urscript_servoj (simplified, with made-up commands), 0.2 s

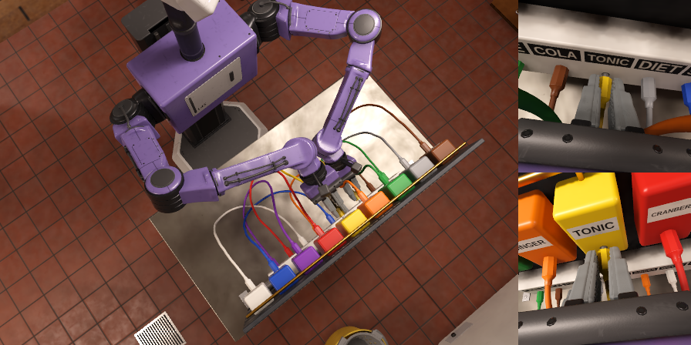R joints 117 13 76 89 39 82 66, 629 32 276, 82 3 -57, -4 -99 -10, 15. L joints 109 40 58 109 19 65 73, 633 145 110, 82 -1 -57, -6 -100 -5, 15. Torso joints 735. Base. Camera 592 -211 1345, -17 13 -98, 64 77 -1
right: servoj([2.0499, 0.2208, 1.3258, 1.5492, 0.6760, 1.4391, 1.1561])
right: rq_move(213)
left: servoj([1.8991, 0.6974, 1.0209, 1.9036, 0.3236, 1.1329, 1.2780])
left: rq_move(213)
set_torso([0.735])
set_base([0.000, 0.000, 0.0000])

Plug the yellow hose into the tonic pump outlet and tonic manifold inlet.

right: servoj([2.0302, 0.2092, 1.3223, 1.5048, 0.6713, 1.4140, 1.1468])
right: rq_move(254)
left: servoj([1.8794, 0.6748, 1.0290, 1.8472, 0.3391, 1.1025, 1.2719])
left: rq_move(254)
set_base([0.000, 0.000, 0.0003])
